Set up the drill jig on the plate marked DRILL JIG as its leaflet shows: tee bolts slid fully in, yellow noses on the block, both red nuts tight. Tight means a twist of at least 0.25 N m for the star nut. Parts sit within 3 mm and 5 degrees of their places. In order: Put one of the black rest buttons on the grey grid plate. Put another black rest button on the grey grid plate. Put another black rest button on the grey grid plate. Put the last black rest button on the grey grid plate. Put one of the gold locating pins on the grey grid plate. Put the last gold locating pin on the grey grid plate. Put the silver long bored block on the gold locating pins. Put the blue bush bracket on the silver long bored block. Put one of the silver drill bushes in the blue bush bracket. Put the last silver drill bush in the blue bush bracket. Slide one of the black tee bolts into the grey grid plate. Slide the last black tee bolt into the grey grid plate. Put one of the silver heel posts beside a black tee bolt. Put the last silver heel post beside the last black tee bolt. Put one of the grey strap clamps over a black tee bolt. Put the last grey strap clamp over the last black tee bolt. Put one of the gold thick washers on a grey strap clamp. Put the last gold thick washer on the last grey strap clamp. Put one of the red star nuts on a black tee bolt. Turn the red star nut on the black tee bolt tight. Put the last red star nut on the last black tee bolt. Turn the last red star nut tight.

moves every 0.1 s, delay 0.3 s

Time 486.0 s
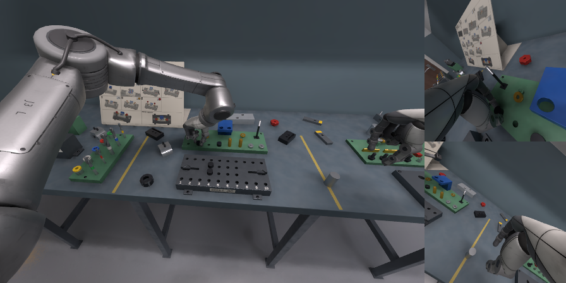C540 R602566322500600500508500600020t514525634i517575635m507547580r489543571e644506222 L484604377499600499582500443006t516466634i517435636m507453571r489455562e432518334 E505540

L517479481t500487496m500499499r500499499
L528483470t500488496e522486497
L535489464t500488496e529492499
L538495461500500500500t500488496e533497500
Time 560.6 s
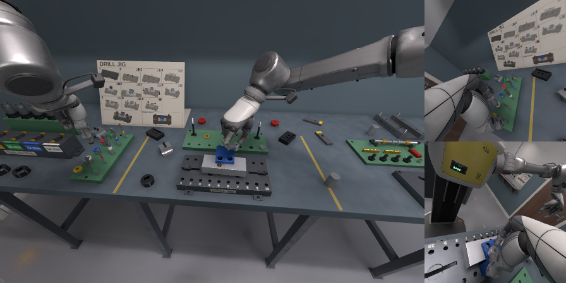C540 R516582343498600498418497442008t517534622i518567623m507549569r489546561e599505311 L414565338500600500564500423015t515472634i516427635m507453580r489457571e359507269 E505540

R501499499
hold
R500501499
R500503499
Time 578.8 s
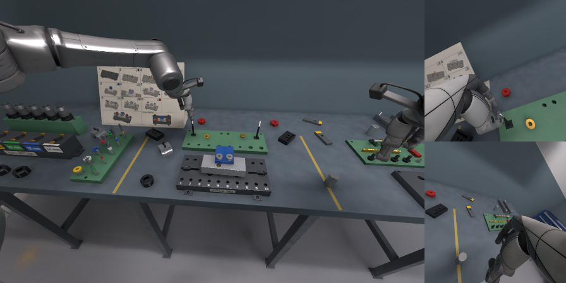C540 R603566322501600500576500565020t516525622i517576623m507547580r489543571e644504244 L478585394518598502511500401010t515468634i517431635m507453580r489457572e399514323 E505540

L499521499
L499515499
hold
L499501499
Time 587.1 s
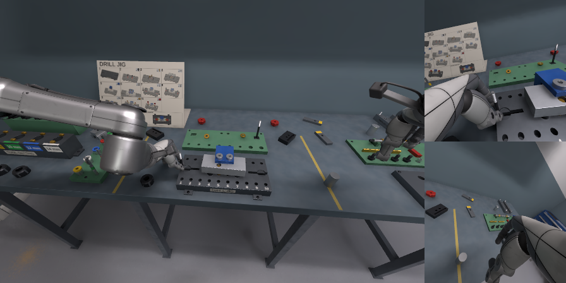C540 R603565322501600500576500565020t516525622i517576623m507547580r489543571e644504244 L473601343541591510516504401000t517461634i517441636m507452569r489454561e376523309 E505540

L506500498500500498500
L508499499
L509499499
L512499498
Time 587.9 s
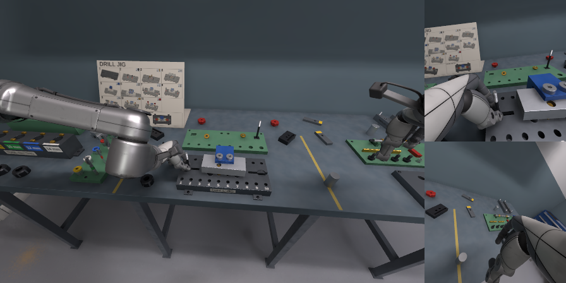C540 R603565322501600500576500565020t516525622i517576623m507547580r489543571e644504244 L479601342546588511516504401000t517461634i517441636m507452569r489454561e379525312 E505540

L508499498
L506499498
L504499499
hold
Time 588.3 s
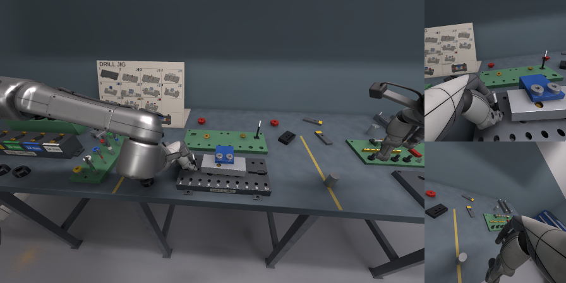C540 R603565322501600500576500565020t516525622i517576623m507547580r489543571e644504244 L484601342546588511516504401000t517460634i517441636m507452569r489454561e385526317 E505540

hold
hold
Rt500499501i500501502 L500500499
Rt498494507i498509508
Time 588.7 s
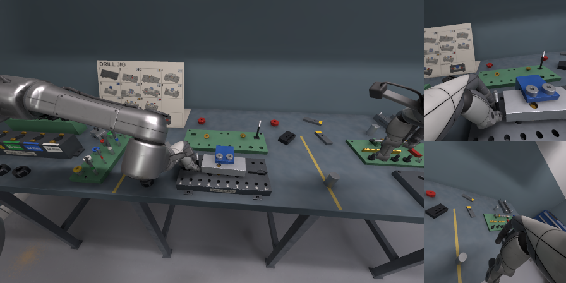C540 R603565322501600500576500565020t516525622i517576623m507547580r489543571e644504244 L486601342546588511516504401000t517461634i517441636m507452569r489454561e387527319 E505540

Rt496482512i498522512
Rt494471510i499530508 L500499499
Rt495473504i501525502
hold
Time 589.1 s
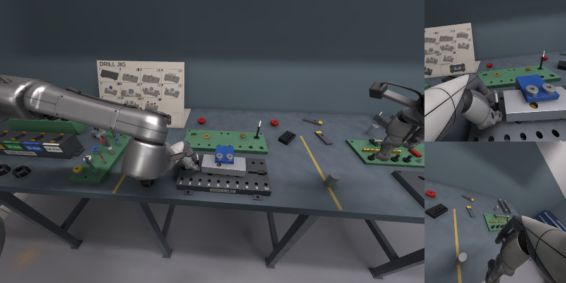C540 R603565322501600500576500565027t515522626i516583629m507547580r489543571e644504244 L486601342546588511516504401000t517460634i517441636m507452569r489454561e387527319 E505540

Rt499493498
Rt499497499
hold
R494499506501499501500t501505501i500497501 Lt501496499i501503499
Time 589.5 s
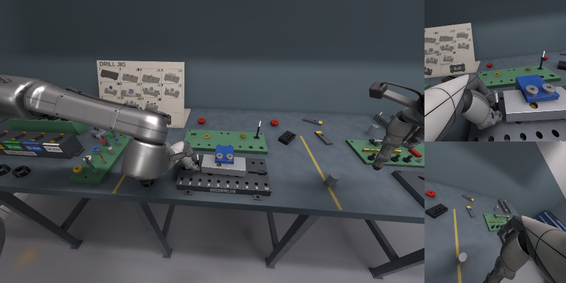C540 R603565322501600500576500565072t509492634i516613634m507547580r489543571e644504244 L486601342546588511516504401000t517460634i517441636m507452569r489454561e387527319 E505540

R484500518501496501500t502509501i500493501 Lt500499500i500501500
R474502529502492501500t502512501i500490501 Lt500501500i500499500
R467505537502490502500t502511500i500490500 Lt500501500
R465507541503489503500t502510500i500490500e480486542 Lt500501500i500499500
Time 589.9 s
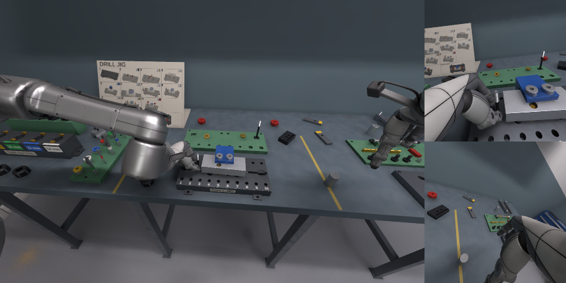C540 R600565326500600500575500566066t510496634i516609635m507547580r489543571e643503248 L486601342546588511516504401000t517461634i517440636m507452569r489454561e387527319 E505540

R464508542503488503500t502510500i500490500e480489541 Lt500501500
R464508542503487503500t502510500i500489500e480494540 L499493498t499505500i499495500m500500501r500500501
R464509542503487504500t502510500i500489500e479498539 L499481498i499494499m500502504r500502505e499484495
R465508542503488504500t502510500i500489500 L500472499m500501504r500503507
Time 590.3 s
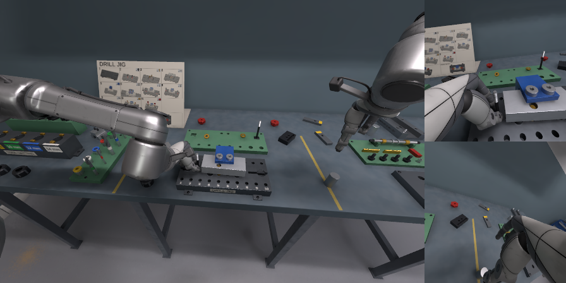C540 R586569343497600502564500577046t512509634i516595635m507547580r489543571e635497265 L486602341546588511516504401001t516462635i517439636m507452569r489454561e387527319 E505540

R465508542503488504500t502509500i500489500 L500470499t500500499m500503505r500502507
R465508542503488504500t501507500i500489500 L500470499m500502505r500501505
R464509543503488504500t501507500i500489500 L500470499t500499500r500500503
R464509543503488504500t501508500i500495500 L490473499500500502500r500500502
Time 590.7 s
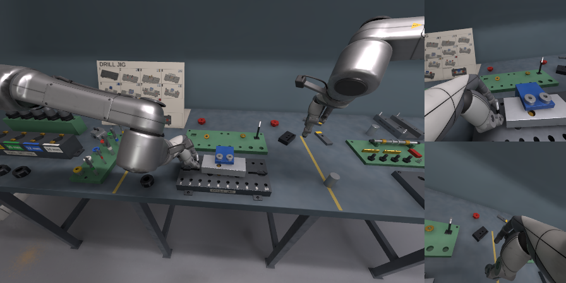C540 R573572359492600503551501586029t513520634i516583636m507547580r489543571e628496277 L486594341546588511516504401007t516467635i517434635m507453573r489456566e387522317 E505540

R465510542503488504500t501507500i500495500 L471478498499500505500m500499502
R469510537503489504500t500502499i500495499m500500499 L456481497498501508500r500500501
R475510528503492503500t500499500i500498500m499500500e482514524 L450484496497501510500e464490454
R484508517502496502500t500501500i500499500 L449485497497500510500m500499502e467493453
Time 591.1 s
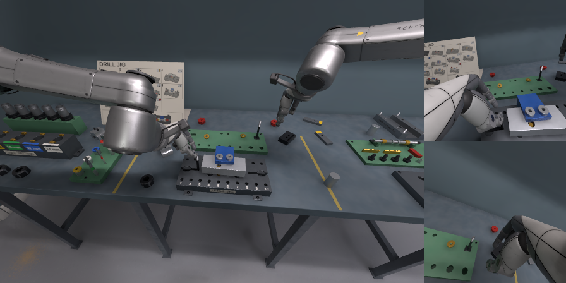C540 R555577379486599503533502594014t515530634i517572636m507547580r489543571e616502296 L481581341543590511516504401006t516466634i517433635m507455577r489457571e380513308 E505540

R494504507t500503500i500497500m500500499 L449485497498500510500
Rt500500501i500499500m500501500 L449486497498500511500
Rt499500500 L449486497497500511500
R501499499501499500500t500501500m500500501 L449487497497500511500
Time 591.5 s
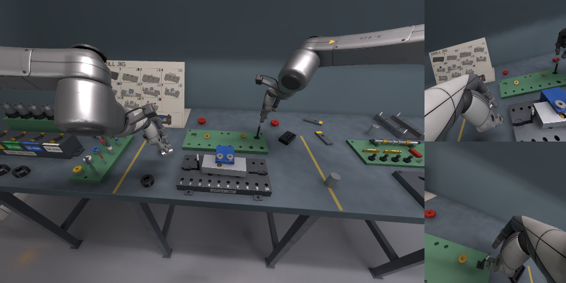C540 R548580388483599503526501597012t515530634i517569636m506547580r489543571e612505302 L462575340532595508516503401006t516466634i517433635m507454579r489457571e369509292 E505540

L449487498497500511500
Rt500501500 L449487498497500511500
L449487497497500511500
L454489497498500510500
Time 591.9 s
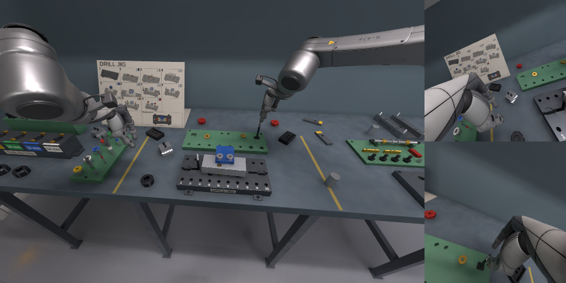C540 R548580388483598504525500597010t515532634i517569636m507547580r489543571e612506303 L437569339515599504515502401006t516466634i517433635m507453580r489457571e357512269 E505540

L462493498499500508500
L476497498499500505500
L490499499
hold
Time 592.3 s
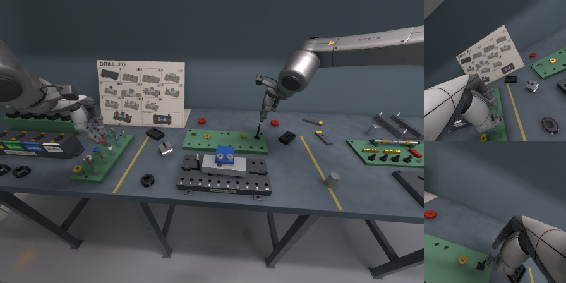C540 R549580388483598504525500597010t515532634i517569636m507547580r489543571e612506303 L417565338502600501515501401006t516466634i517433635m507453580r489457571e353515255 E505540

hold
hold
L501498498
hold
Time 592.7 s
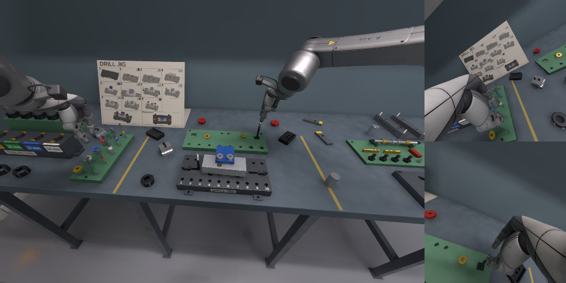C540 R549580388483598504525500597010t515532634i517569636m507547580r489543571e612506303 L414565338500600500515500401006t516466634i517433635m507453580r489457571e353516254 E505540

R501499499
hold
R502499499
hold
R501499499
R501501499
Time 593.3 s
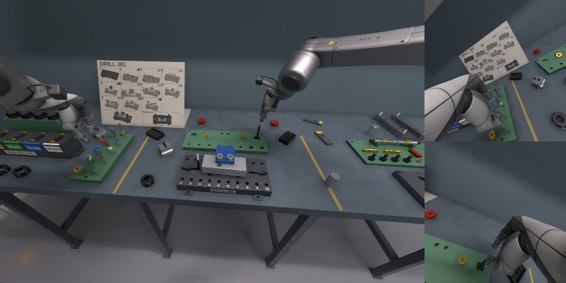C540 R549580388483598504525500597010t515532634i517569636m507547580r489543571e612506303 L414565338500600500515500401006t516466634i517433635m507453580r489457571e353516254 E505540

R501508499500501500500
R501517499
R500526499
R500532499
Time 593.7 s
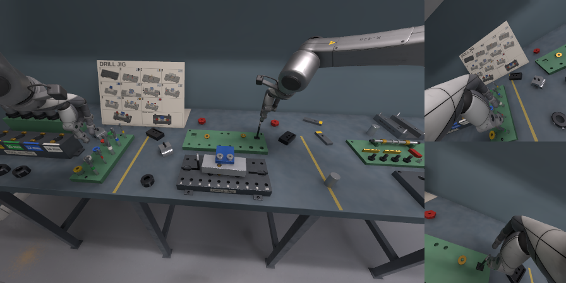C540 R549580389483598504525500597010t515532634i517569636m507547580r489543571e612506303 L414565338500600500515500401006t516466634i517433635m507453580r489457571e353516254 E505540

R501532499
R501528498
R501521498
R501514499
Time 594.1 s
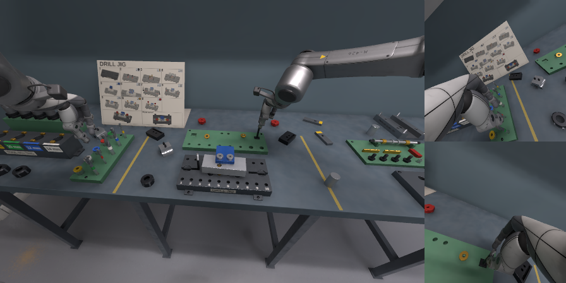C540 R549590389483598504526500597010t515532634i517569635m507547580r489543571e611510306 L414565338500600500515500401006t516466634i517433635m507453580r489457571e353516254 E505540

R501507499
hold
hold
Rt500502500i500498500
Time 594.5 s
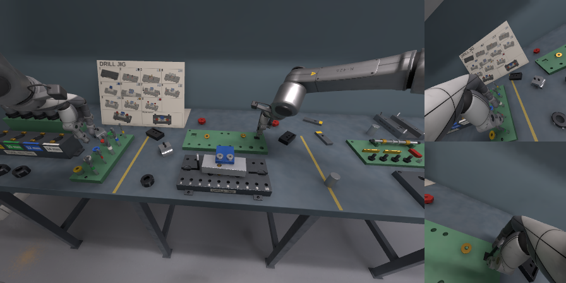C540 R549600389483598504525500597010t515532634i517569635m507547580r489543571e610515308 L414565338500600500515500401006t516466634i517433635m507453580r489457571e353516254 E505540

Rt501505500i500495500
hold
Rt501504500i501495500
Rt501504500i501495500
Rt501504500i501495500
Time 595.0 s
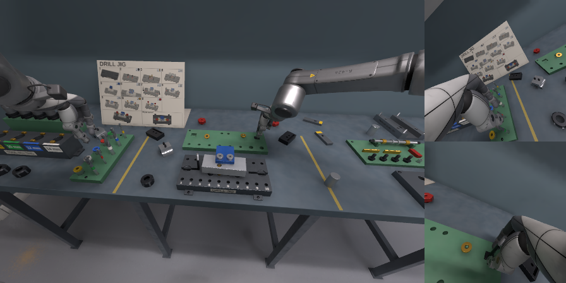C540 R549601389483598504526500597005t516535634i517566636m507547580r489543571e610515308 L414565338500600500515500401006t516466634i517433635m507453580r489457571e353516254 E505540

Rt500504500i500495500
Rt500501499i500498499
Rt500505498i500494497m500500498r500500499
Rt500508497i501492496m500500496r500500497
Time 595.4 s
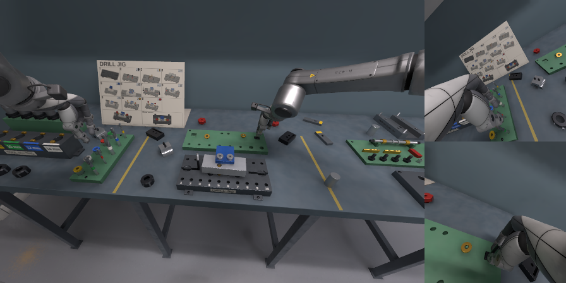C540 R549601389483598504526500597000t517539634i518561636m507547580r489543571e610515308 L414565338500600500515500401006t516466634i517433635m507453580r489457571e353516254 E505540

Rt500508498i501493498
Rt500507498m500500497r500500497
Rt500507498m500500497r500500497
Rt500507498m500500497r500500497
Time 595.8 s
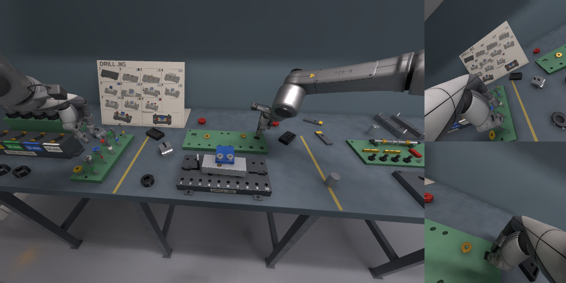C540 R549601389483598504526500597000t517539634i518559635m507547578r489543569e610515308 L414565338500600500515500401006t516466634i517433635m507453580r489457571e353515254 E505540

Rt500507498i501493497m500500497r500501497
R501498499t500507498m500500497r500501497
R501495499e497497501
R501492499t500507498i501493498m500500497r500501498
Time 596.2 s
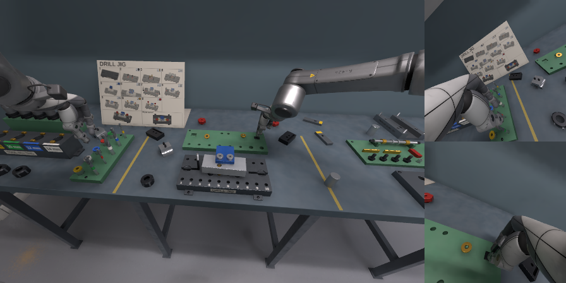C540 R549601389483598504526500597000t517540634i517560636m507547574r489543565e610515308 L414565338500600500515500401006t516466634i517433635m507453580r489457571e353516254 E505540

R500487499
R501484496
R503485482500499502500t500507498m500501498r500501499
R505488465500497505500t500507498
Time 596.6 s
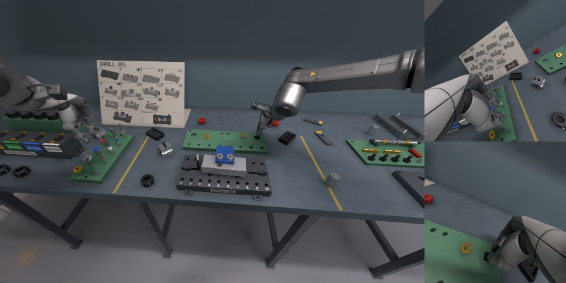C540 R549600389483598504526500597000t517540634i517559635m507547571r489545563e610514308 L414565338500600500515500401006t516466634i517433635m507453580r489457571e353515254 E505540

R507490454501496507500t500507498
R507491449500496507500t500507498
R507493447499496507500t500507498e530495466
R506494447499495508500t500507498e529497464
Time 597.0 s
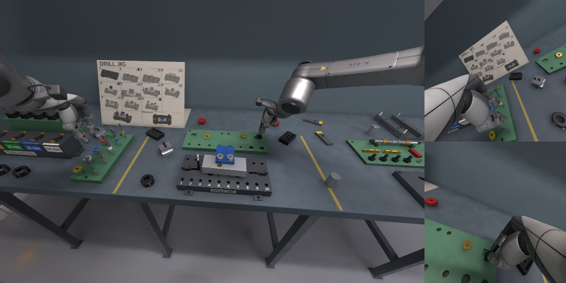C540 R550594379479598504523501597000t517540634i517559635m507548569r489546561e619510299 L414565338500600500515500401006t516466634i517433635m507453580r489457571e353516253 E505540

R507497447499495508500t500507498e529501462
R507501447499495508500t500507498e528506462
R507511451499495508500t500507498e524511467
R506522457499496507500t500507498
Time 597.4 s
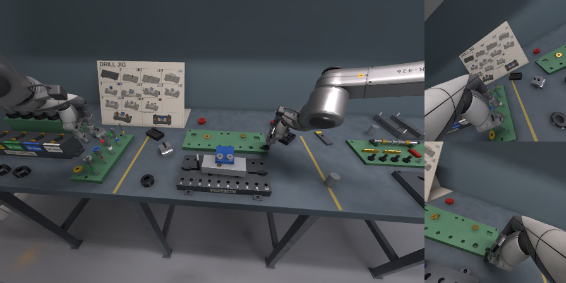C540 R552591361470595504518502598000t517540634i517559635m507549569r489546561e629508288 L414565338500600500515500401006t516466634i517433635m507453580r489457571e353516254 E505540

R504528471499496506500t500507498
R501526486499497504500t499507498
R500517495t499507498
Rt499507498
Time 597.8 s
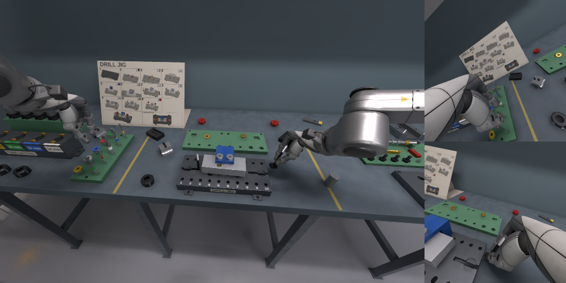C540 R554597339459591501511504599000t517540634i517559635m507549569r489546561e640514273 L414565338500600500515500401006t516466634i517433635m507453580r489457571e352516254 E505540

Rt499507498
Rt499507498 L500499498
Rt499507498
R499500499500502501500t499507498
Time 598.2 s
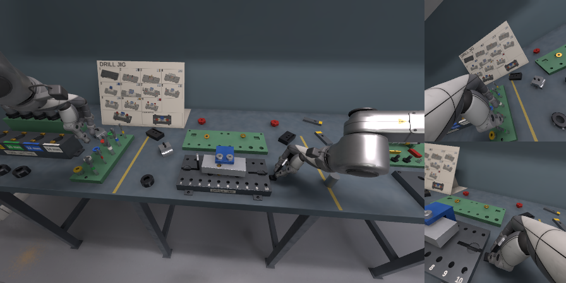C540 R554603337456590500509505600000t517539634i517559635m507549569r489546561e641517273 L414565338500600500515500401006t516466634i517433635m507453580r489457571e352515254 E505540

R497499499501504501500t499507498
R496498499t499507498
R496498498501501500500t499507498
R497499499t499507498
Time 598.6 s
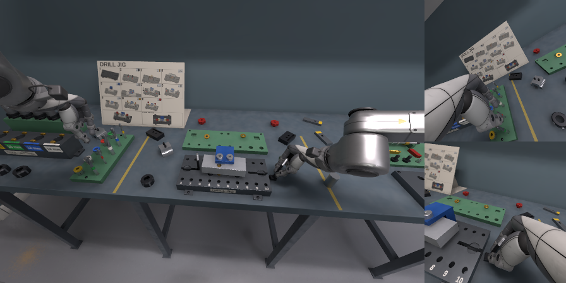C540 R554603337456590501511505599000t517539634i517559635m507549569r489546561e641517274 L414565338500600500515500401006t516466634i517433635m507453580r489457571e352516254 E505540

R499501500t499507498
R500501501t499507498
Rt499507498
R498498500501500496500t499507498
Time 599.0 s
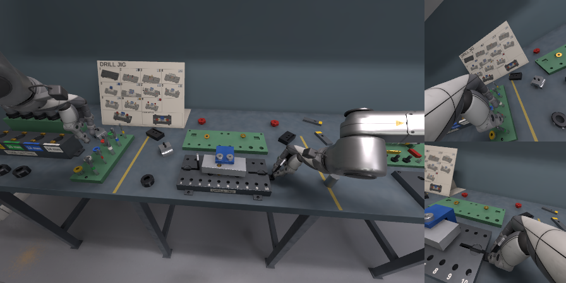C540 R552602337456590502512504599000t517539634i517559635m507549569r489546561e641517275 L414565338500600500515500401006t516466634i517433635m507453580r489457571e353516254 E505540

R496497499501501492500t499507498
R494497498501502491500t499507498
R493497498501504491500t499507498
R493497498500505492500t499507498e483492522
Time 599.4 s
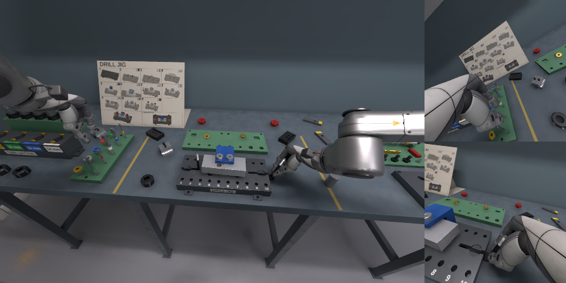C540 R552603338457590503512503599000t517539634i517559635m507549569r489546561e640517276 L414565338500600500515500401006t516466634i517433635m507453580r489457571e352516254 E505540

R493498498500507494500t499507498e483493522
R494498497501507497500t499507498
R495498497501506499500t499508498
R497499498501504499500t499508498
